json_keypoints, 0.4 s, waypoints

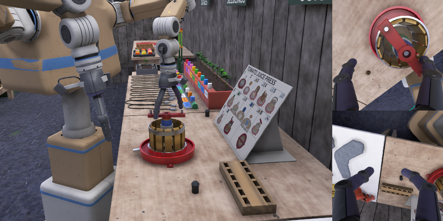R 375 -321 256, 21 2 -98, -59 80 -11, 56, tips 0 -37 146, 0 36 146. L 326 139 160, 0 0 -100, -26 -97 0, 126, tips 0 75 146, 0 -74 146. Base. Camera 802 -898 533, -40 86 -31, 91 42 -2
{"right": {"points": [350.5, -324.1, 373.1, 398.0, -351.8, 259.8, 352.7, -291.0, 251.6], "thumb": [0.0, -36.6, 145.8], "index": [0.0, 36.2, 146.4]}, "left": {"points": [326.0, 139.2, 280.5, 307.3, 68.2, 160.7, 345.1, 209.3, 160.2], "thumb": [0.0, 75.0, 146.1], "index": [0.0, -73.5, 146.5]}, "base": [0.0, 0.0, 0.000]}

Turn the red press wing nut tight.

{"right": {"points": [350.4, -324.3, 373.1, 398.0, -352.2, 259.8, 352.4, -291.1, 251.6]}, "left": {"points": [322.7, 142.7, 280.9, 303.4, 71.7, 161.2, 341.4, 212.8, 160.6], "thumb": [0.0, 75.2, 146.0], "index": [0.0, -73.8, 146.4]}, "base": [-0.1, 0.1, 0.000]}
